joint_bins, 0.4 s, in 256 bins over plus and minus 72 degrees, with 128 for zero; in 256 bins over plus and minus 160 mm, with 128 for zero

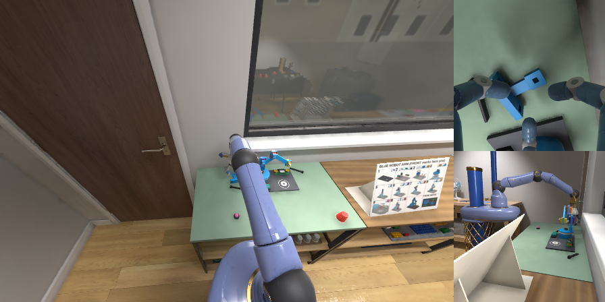R joints -11 68 -16 54 18 60 47, 677 46 861, -1 1 -100, 62 -78 -1, 48, tips 0 -33 134, 27 16 132, -27 16 132. Torso joints 590. Base. Camera 25 145 1622, 74 -6 -66, -8 -100 0

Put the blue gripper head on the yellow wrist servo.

128 129 128 127 128 127 128 87 128 128 128 128 128 128 128 128 128 128 128 128 128
